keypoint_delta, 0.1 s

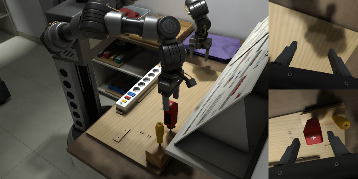R 96 642 693, 1 100 0, -57 1 -82, 64. L 313 784 1201, 0 100 0, 86 0 -52, 72. Base. Camera 1659, -4 64 77, 100 7 0

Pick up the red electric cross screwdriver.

R501533500499501500498500500 L500500500 B500500500
